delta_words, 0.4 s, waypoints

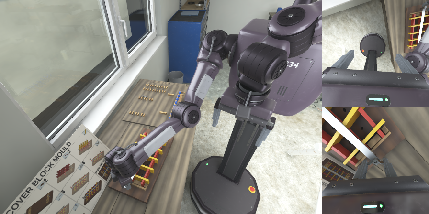R -198 761 345, 0 100 0, 48 0 -88, 41. L 191 374 306, 0 100 0, -80 0 60, 110. Base. Camera 854, -4 66 75, 100 5 0

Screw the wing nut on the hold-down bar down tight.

R left 1 near 1 ccw 3 open 11 L right 0 B500500500
